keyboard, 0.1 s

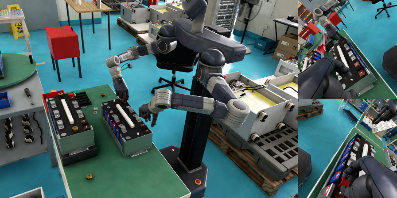R -110 826 1243, 4 100 1, 46 -1 -89, 14, tips 14 32 124, 23 61 125, 6 62 125, -10 43 56, -22 42 51. L 48 730 905, 0 100 0, 46 0 -89, 29, tips 15 -25 124, 23 -68 125, 6 -69 125, -10 -41 66, -22 -39 60. Base. Camera 962, 3 55 83, 100 -6 0

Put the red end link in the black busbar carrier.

R> x14 thumb 0 -5 2 index 0 2 1 middle 0 2 1
